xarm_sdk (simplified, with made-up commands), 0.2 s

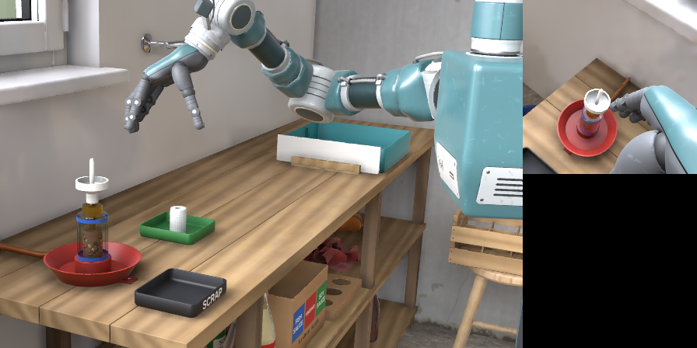R 548 -142 264, -5 33 -94, 99 -12 -9, 96, tips 15 -12 123, 21 106 124, 4 106 125, -13 107 122, -28 104 102. Base. Camera 366 1109 502, 1 -97 -25, -100 -2 4
arm.set_servo_cartesian([547.7, -142.4, 264.5, -174.4, -18.9, 81.3])
arm.set_gripper_position(850)
arm.move_thumb(14.9, -12.0, 123.1)
arm.move_index(21.1, 105.6, 124.2)
arm.move_middle(3.9, 106.3, 125.3)
arm.move_ring(-12.6, 106.7, 121.6)
arm.move_little(-28.2, 104.4, 102.2)
base.move(0.0, 0.0, 0.0)

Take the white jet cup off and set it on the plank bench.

arm.set_servo_cartesian([555.3, -133.5, 266.4, -175.7, -13.1, 81.6])
